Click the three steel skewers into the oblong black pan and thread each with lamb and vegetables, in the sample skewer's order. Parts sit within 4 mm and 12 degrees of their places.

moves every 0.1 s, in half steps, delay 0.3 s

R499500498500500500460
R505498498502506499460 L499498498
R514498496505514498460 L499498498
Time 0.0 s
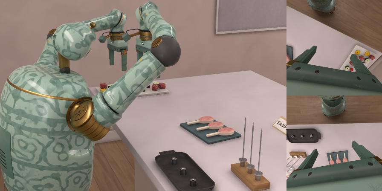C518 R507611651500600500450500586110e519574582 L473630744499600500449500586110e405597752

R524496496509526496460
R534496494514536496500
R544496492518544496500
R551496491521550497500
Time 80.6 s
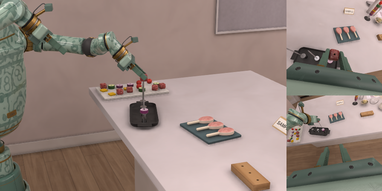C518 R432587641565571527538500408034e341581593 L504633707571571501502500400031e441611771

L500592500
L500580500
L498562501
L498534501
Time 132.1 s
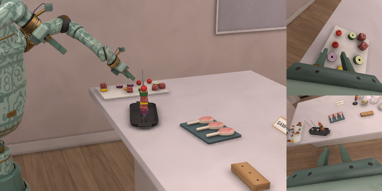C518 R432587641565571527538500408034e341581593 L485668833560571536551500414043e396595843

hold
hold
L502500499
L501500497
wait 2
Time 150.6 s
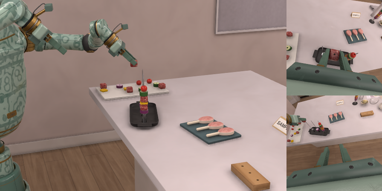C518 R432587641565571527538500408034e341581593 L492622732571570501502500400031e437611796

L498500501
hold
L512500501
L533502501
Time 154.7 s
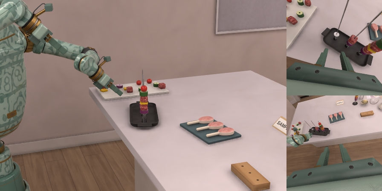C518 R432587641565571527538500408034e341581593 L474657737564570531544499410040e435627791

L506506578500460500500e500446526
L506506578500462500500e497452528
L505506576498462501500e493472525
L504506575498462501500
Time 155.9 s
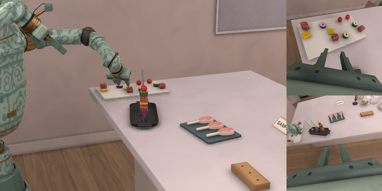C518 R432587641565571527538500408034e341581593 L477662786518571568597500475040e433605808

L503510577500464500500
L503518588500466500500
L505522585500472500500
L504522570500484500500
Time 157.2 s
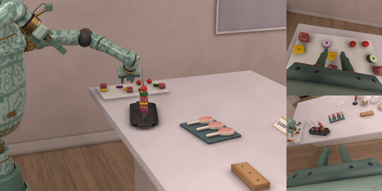C518 R432587641565571527538500408034e341581593 L479669819486571569598500520040e428608816

L498510501
L500510500
L500510500
L498510501
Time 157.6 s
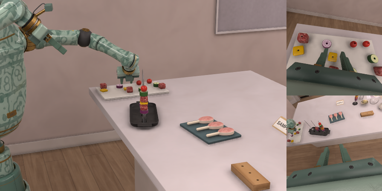C518 R432587641565571527538500408034e341581593 L479670819488571569598500518040e427608817

L498510501
L500510500
L500510500
L500510500
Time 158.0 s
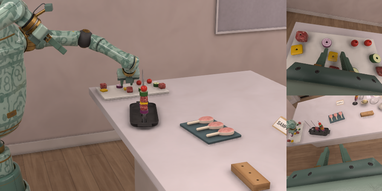C518 R432587641565571527538500408034e341581593 L479672819487571569598500518040e427609817

L498510501
L498510501
L500510500
L499510498
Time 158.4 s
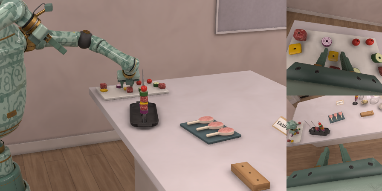C518 R432587641565571527538500408034e341581593 L479675819488571569598500518040e428610816

L499512498
L500512500
L498500501
hold
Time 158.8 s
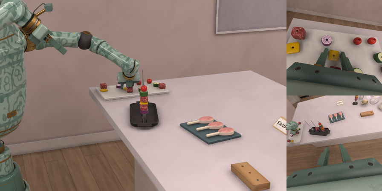C518 R432587641565571527538500408034e341581593 L479677819487571570598500518040e428611816

hold
hold
hold
L500500500
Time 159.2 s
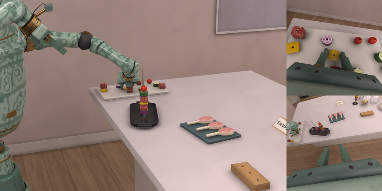C518 R432587641565571527538500408034e341581593 L479677819488571570598500518039e428612816

L500500500500500500497
hold
L500500500500500500497
hold
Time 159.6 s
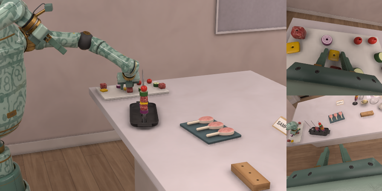C518 R432587641565571527538500408034e341581593 L479677819487571570598500518039e428612816

L498500501500500500497
hold
L500494500
L499472498
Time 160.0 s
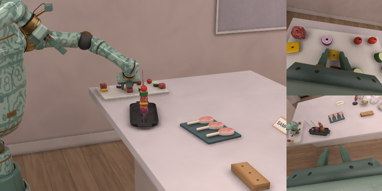C518 R432587641565571527538500408034e341581593 L479677819487571570598500518032e428612815

L499446494500502500500
L503422481500510500500
L504410465500518500500
L508424448500528500500
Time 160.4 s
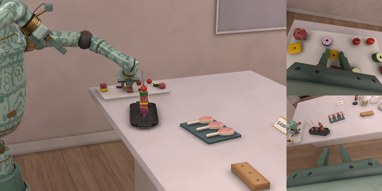C518 R432587641565571527538500408034e341581593 L479674819488571570598500517032e428611816

L510446439502534499500
L510458432502538499500
L510462432500538500500
L509462431500538500500
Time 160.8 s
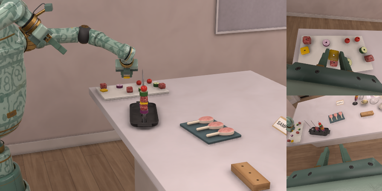C518 R432587641565571527538500408034e341581593 L480658810499571570600500501032e427604818

L511462430500540500500
L511462430500540500500
L509462431500538500500e513480479
L508462429500538500500
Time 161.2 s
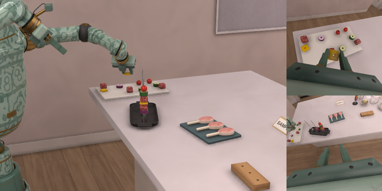C518 R432587641565571527538500408034e341581593 L482650796519571568596500473032e428601816

L508462429502538499500
L508464429500538500500
L510462428500538500500
L508462429500538500500
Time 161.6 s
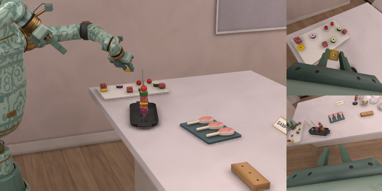C518 R432587641565571527538500408034e341581593 L484642781537571560585500447032e431598812

L508464429500540500500
L508466429500540500500
L507468427500538500500
L507472427500538500500
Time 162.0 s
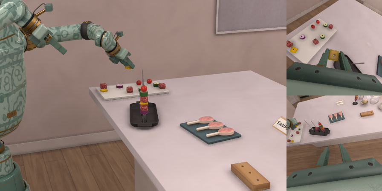C518 R432587641565571527538500408034e341581593 L487634765553571547567500425032e433597808

L507478427499540498500
L507484427499540498500
L507488427500538500500
L506492428500538500500
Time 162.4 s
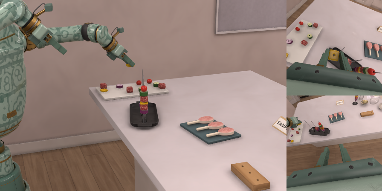C518 R432587641565571527538500408034e341581593 L489628750564571531543501410032e436598803

L505496430500538500500
L504500444500532500500e505522482
L505500461499522498500
L502500480499512498500
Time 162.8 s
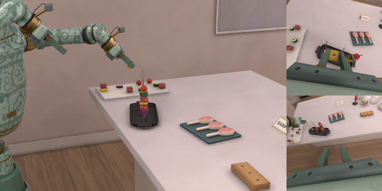C518 R432587641565571527538500408034e341581593 L490626734570571511516500401032e438601797

hold
hold
hold
L522502501
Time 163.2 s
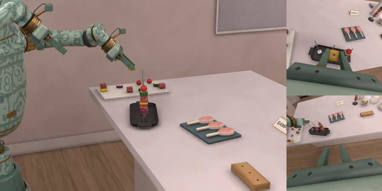C518 R432587641565571527538500408034e341581593 L491626726571571501502500400032e438604794

L544502500
L551504502
L546506502
L533508501
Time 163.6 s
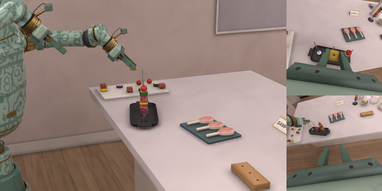C518 R432587641565571527538500408034e341581593 L494626727571570501502500400032e439605794

L518512501
L505518502
L501526502
L501542502
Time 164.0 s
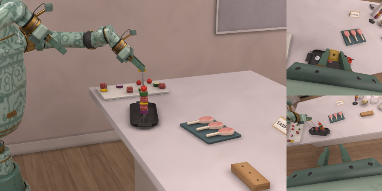C518 R432587641565571527538500408034e341581593 L503628727571571502502500400032e439606791

L500562500
L500584500
L500598500
L498590501
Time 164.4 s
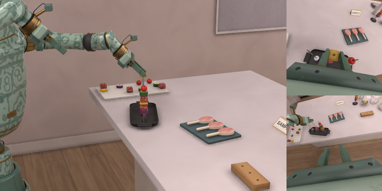C518 R432587641565571527538500408034e341581593 L503635727571570501502500400032e439609792

L498572501
L498538501
L498512501
hold
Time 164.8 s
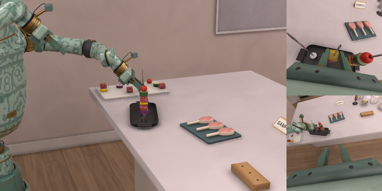C518 R432587641565571527538500408034e341581593 L503654727571570501502500400032e437617793

hold
L500500500500500500508
hold
L498498501
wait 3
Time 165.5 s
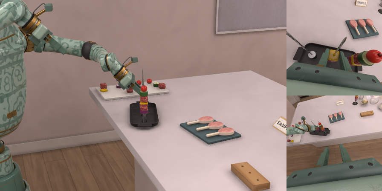C518 R432587641565571527538500408034e341581593 L503658727571570501501500400032e437619793

hold
hold
L487494501
L467484499
L448478510
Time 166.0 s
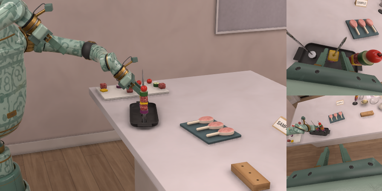C518 R432587641565571527538500408034e341581593 L503657727571570501501500400040e437619793

L432474530500498500500
L439484560
L464502588500496500500
L485516607501496502500
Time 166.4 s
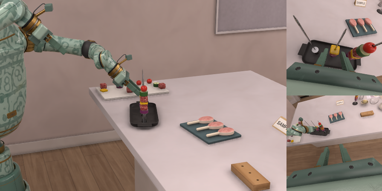C518 R432587641565571527538500408034e341581593 L495654728571570501501500400040e436619796

L492520612501496502500
L494520612500496500500
L493520610500496500500
L493520610500496500500
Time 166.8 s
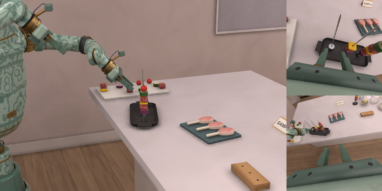C518 R432587641565571527538500408034e341581593 L488655747571571503504500400040e429617812

L493520610500496500500
L493520610500496500500
L493520610
L493522610500496500500
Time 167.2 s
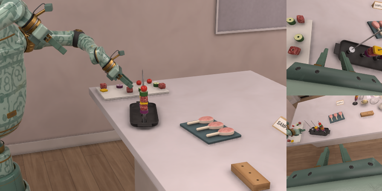C518 R432587641565571527538500408034e341581593 L487659770571570504507500400040e416611829

L493526608
L493528595
L494526572
L498518545
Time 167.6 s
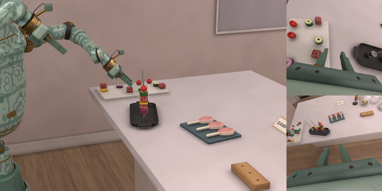C518 R432587641565571527538500408034e341581593 L486664793571570506509500400040e403603840

L498508520
L500500504
hold
hold
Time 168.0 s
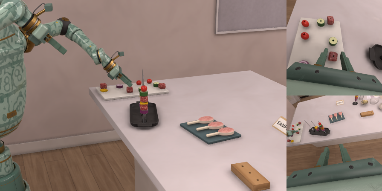C518 R432587641565571527538500408034e341581593 L485669806571571506509500400040e396598844

hold
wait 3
L501502497500498500500
L500504496500496500500
L500506496500496500500
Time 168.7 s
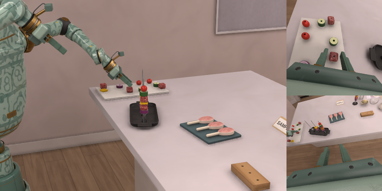C518 R432587641565571527538500408034e341581593 L485669807571571506509500400040e396598844

L499508498
L500510500
L500510500
L499512498
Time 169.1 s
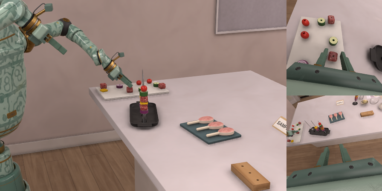C518 R432587641565571527538500408034e341581593 L485670806570571508511500401040e397599843

L497512499
L498510501
L498510501
L500510500
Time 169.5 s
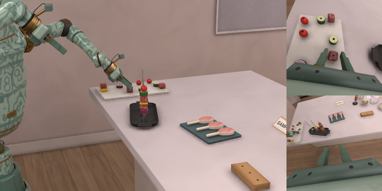C518 R432587641565571527538500408034e341581593 L485673806570571508511500401040e398600843

L500510500
L500508500
hold
hold
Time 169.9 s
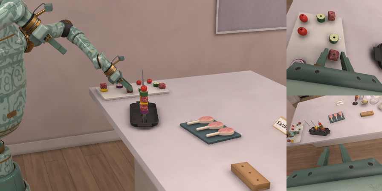C518 R432587641565571527538500408034e341581593 L485675806570571508511500401040e399600842

hold
L498498501500500500497
L498498501500500500496
hold
L500500500500500500497
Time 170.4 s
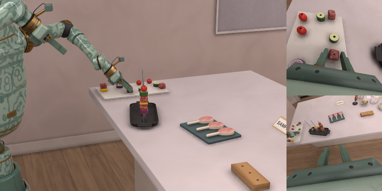C518 R432587641565571527538500408034e341581593 L485676806570571508511500401040e399601842

hold
L500500500500500500497
hold
hold
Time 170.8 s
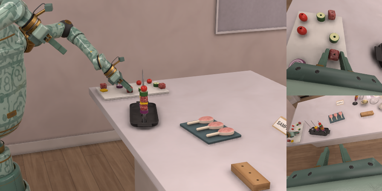C518 R432587641565571527538500408034e341581593 L485676806570571508511500401033e399601842

L499486498
L499466498
L499440492
L500418480
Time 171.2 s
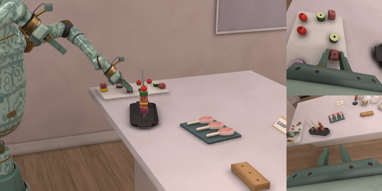C518 R432587641565571527538500408034e341581593 L485676806570571508511500401031e399601842

L502412460
L503422433500502500500
L504436415500504500500
L506442410500504500500
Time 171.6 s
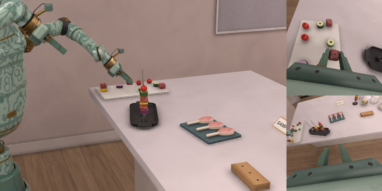C518 R432587641565571527538500408034e341581593 L485662803570570508511500401031e397598843

L508444409500504500500
L506444408e562526458
L506444408500504500500e566520447
L506442408e567512443
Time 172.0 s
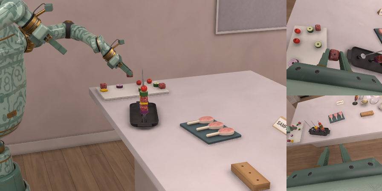C518 R432587641565571527538500408034e341581593 L487648785571571506509500400031e403602840

L506444408500504500500
L508444407
L507448405500504500500
L506454404
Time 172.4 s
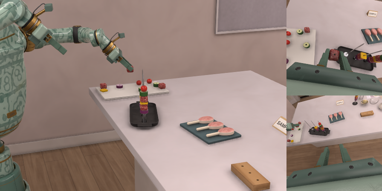C518 R432587641565571527538500408034e341581593 L488637766571571505507500400031e417606829

L505464402500504500500
L505476397
L505486406500504500500
L503496427
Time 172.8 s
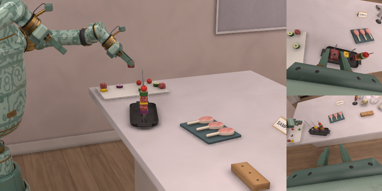C518 R432587641565571527538500408034e341581593 L490626745571571503504500400031e430606813

L502500455499502498500
L501500482
hold
hold
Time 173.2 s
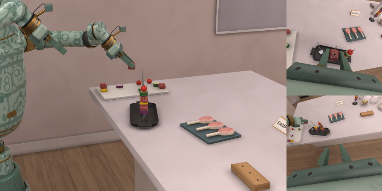C518 R432587641565571527538500408034e341581593 L491624728570571502502501400031e438605795

hold
hold
hold
L499498503
hold
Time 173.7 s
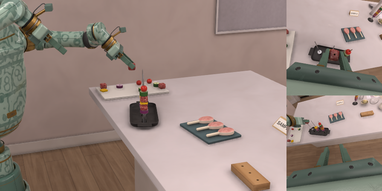C518 R432587641565571527538500408034e341581593 L491624726571571502502500400031e439606793

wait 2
L520500502
L545502502
L553504501
L546506502
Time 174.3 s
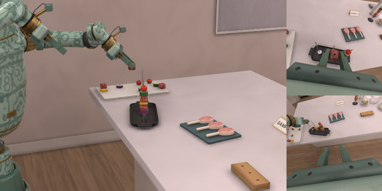C518 R432587641565571527538500408034e341581593 L491624727571571502502500400031e439606794

L531508502
L518510501
L506516499
L503526501
